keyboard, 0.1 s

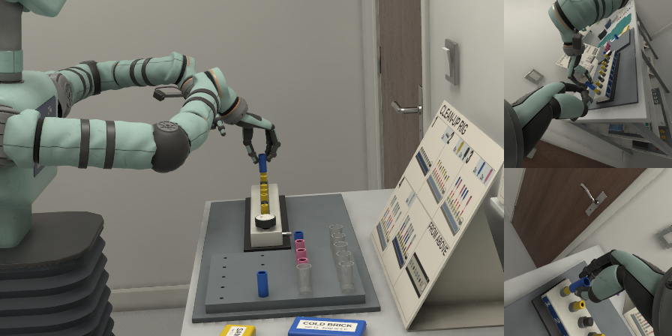R -9 458 1807, 6 100 2, 95 -7 31, 14, tips 12 24 105, 20 50 106, 6 50 105. L -120 431 1947, 17 97 -20, -62 26 74, 0, tips 28 -65 80, 24 -92 102, 5 -34 53. Base. Camera 576, -2 26 97, 100 7 0

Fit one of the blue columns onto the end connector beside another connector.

R> z7 thumb 0 -3 0 index 0 4 0 middle 0 4 0
